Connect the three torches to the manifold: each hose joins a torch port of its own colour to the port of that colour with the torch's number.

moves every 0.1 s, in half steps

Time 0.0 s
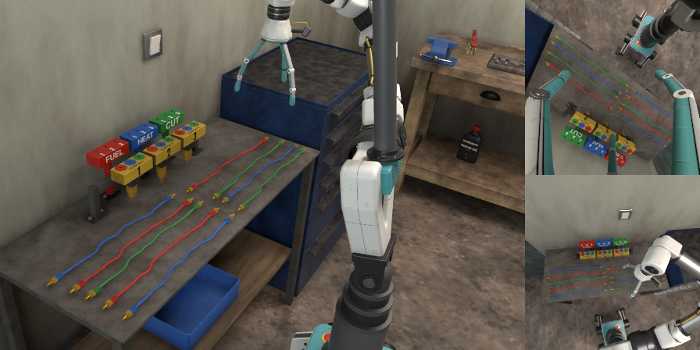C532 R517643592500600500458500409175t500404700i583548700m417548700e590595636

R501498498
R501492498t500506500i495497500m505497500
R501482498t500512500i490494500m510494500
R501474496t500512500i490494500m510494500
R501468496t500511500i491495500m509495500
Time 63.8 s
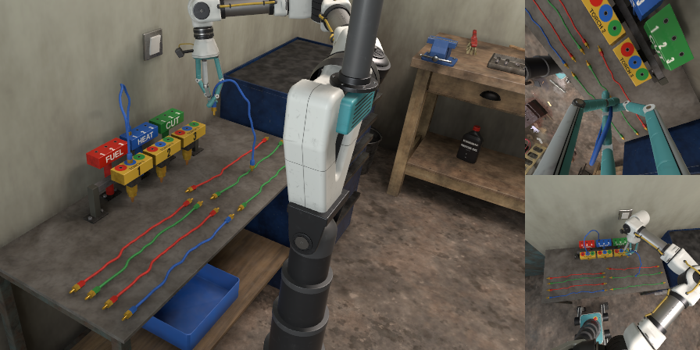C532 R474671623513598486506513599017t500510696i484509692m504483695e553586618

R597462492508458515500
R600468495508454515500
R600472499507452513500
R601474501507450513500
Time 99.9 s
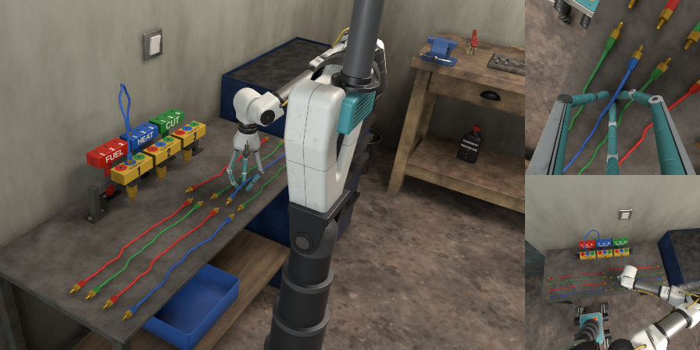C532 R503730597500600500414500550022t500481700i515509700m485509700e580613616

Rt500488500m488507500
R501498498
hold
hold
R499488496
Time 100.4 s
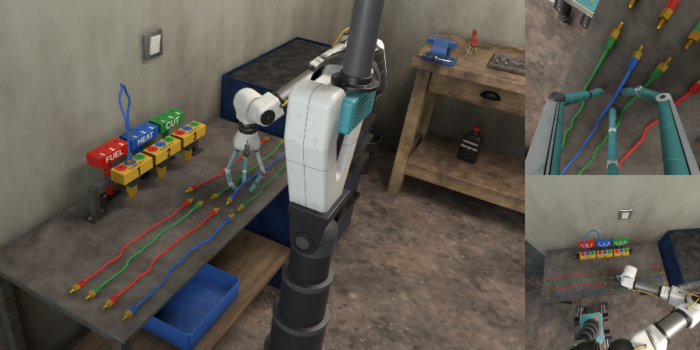C532 R503730597500600500414500550040t500474700i523513700m477513700e580613616

R501472496
R499456496
R499444494500498500500
R494440485500492500500
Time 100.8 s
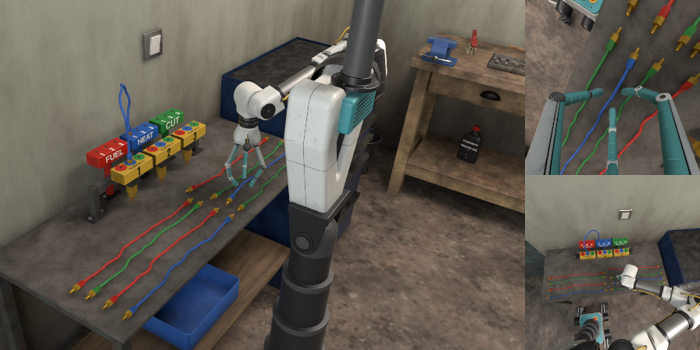C532 R502724597500600500413500550040t500474700i523513700m477513700e582611616

R485442473500484500500
R478452460500476500500
R472462451500470500500e473492506
R469472448500468500500
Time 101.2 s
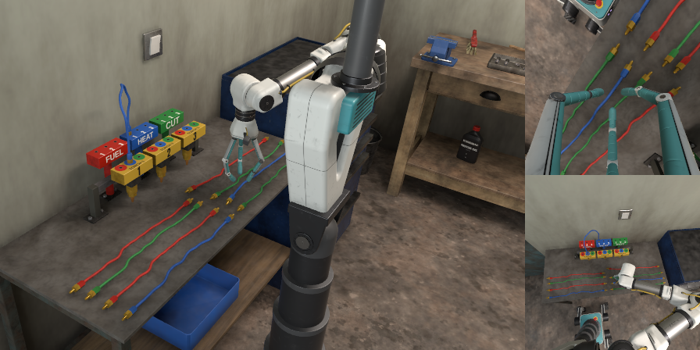C532 R499717591500600500408500538040t500474700i523513700m477513700e581610617

R469476448500468500500
R478484458500476500500
hold
R495494487
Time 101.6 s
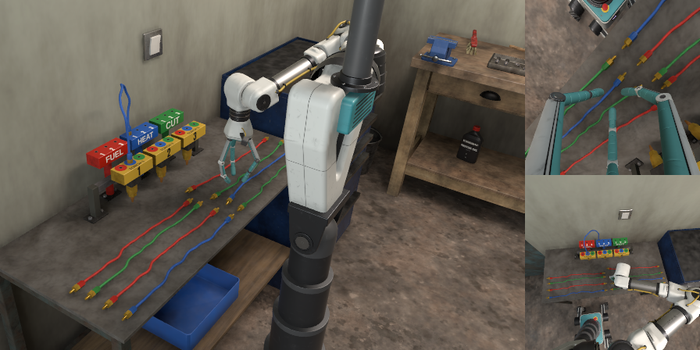C532 R496715586500600500404500527040t500474700i523513700m477513700e575610618

hold
hold
hold
R501472496
R501444494502496500500
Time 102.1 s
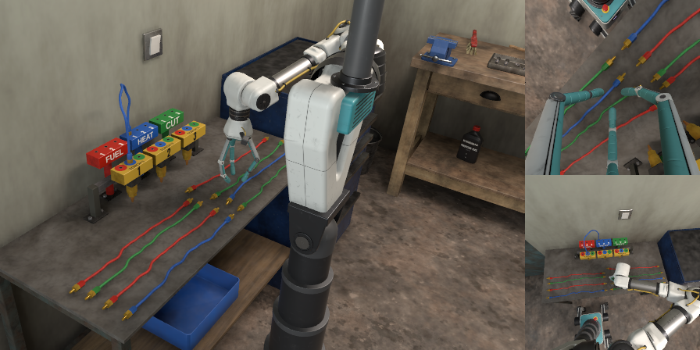C532 R495713585500600500403500526040t500474700i523513700m477513700e575610618

R497416480502480500500
R494408464503458497500
R477430444505424495500e452478507
R458460428508394490500e406488510
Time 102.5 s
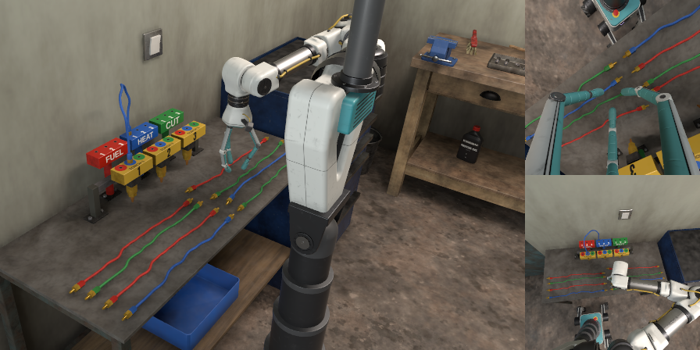C532 R494701580501600502400501501040t500474700i523513700m477513700e574606618

R449492411507374488500e372500505
R448512399507366486500e358510498
R460538388505366485500e356522489
R477560384505374485500e362532481
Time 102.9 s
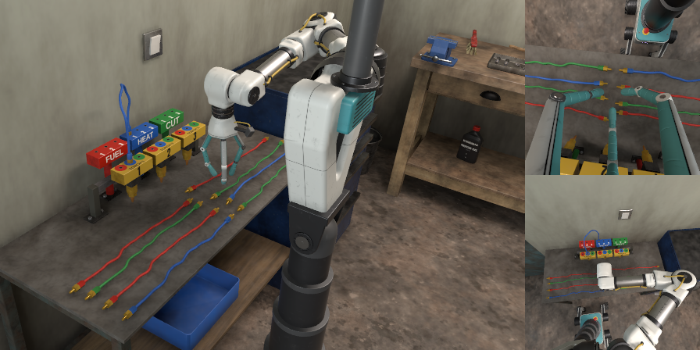C532 R486703565505600508424509435040t500474700i523513700m477514700e552607618

R504584404504406489500e402550478
R527600432503442493500e451560483
R538596460500472498500e491556490
R538580477e509546494
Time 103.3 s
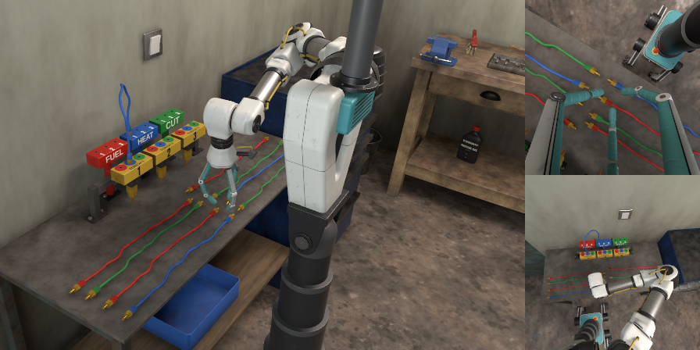C532 R490718555506599511451513414040t500474700i523513700m477514700e538615615

R524552488e514530497
hold
hold
hold
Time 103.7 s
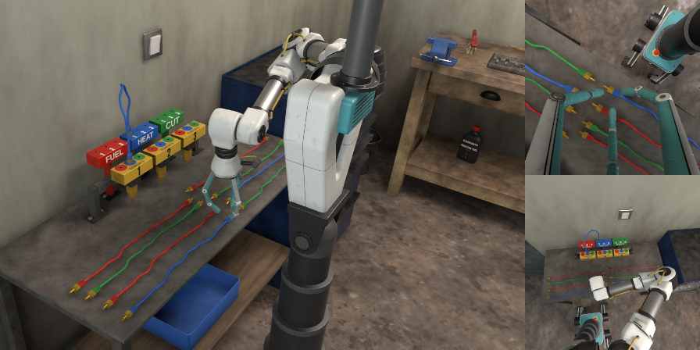C532 R492723554506599511452512413040t500474700i523513700m477514700e539619614

hold
R501498498
R501500498
R503510495
R504522493500498500500
R504528493
